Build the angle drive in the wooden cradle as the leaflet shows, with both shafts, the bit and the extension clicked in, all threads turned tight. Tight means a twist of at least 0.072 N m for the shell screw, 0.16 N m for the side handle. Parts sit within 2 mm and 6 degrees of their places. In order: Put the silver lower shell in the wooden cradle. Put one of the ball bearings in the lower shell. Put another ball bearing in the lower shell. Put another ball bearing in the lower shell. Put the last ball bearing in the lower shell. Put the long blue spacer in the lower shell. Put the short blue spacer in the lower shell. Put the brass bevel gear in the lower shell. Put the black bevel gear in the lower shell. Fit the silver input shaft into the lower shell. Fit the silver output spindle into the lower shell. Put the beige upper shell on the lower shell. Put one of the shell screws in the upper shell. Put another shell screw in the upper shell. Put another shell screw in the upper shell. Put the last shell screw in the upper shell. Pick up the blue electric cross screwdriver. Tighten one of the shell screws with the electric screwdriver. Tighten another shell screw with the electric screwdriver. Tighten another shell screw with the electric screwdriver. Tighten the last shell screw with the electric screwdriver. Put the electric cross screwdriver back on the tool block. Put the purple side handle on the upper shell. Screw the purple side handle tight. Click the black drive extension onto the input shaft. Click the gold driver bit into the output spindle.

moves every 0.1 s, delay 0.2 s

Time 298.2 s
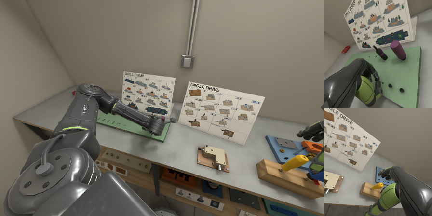C540 R604570288500600500559500581096t515488623i521606624m504606625r487607622l472604602e627551208 L486637356495599510542511410000t518463605i519448607m507456565r490458558l478459552e430560337 E536540

L550491477500520500500e539494511
L554493476500524500500
L554494475499527500500
L555494474499529499500e534498504
L554494475500529499500e536494502
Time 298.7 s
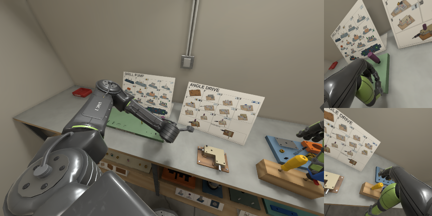C540 R604570288500600500559500581096t515488623i521606624m504606625r487607622l472604602e627551208 L510632346498599511510511401000t518463605i519448607m507456565r490458557l478459552e446558342 E536540

L554494476500529499500e536493500
L554494476499528500500
L553495476499525500500
L553495477499522499500e535497495
L547500479500518499500e535498494
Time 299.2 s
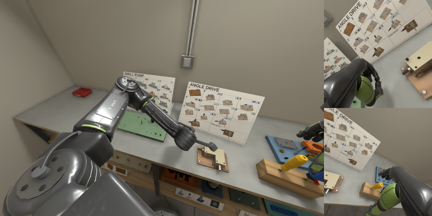C540 R604570288500600500559500581096t515488623i521606624m504606625r487607622l472604602e627551208 L542629331504599510455510411000t518463605i519448607m507456565r490458557l478459552e469556343 E536540

L539504483500512499500
L526509488500507499500
L513510493
L504509497
hold
